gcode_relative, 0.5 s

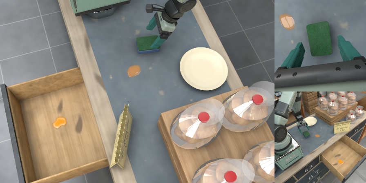R 289 150 947, -1 -43 -90, -99 16 -6, 84. Camera 909 -187 2013, -35 17 -92, 33 94 5

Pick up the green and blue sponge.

G91 G1 X1.7 Y-11.6 Z-35.6
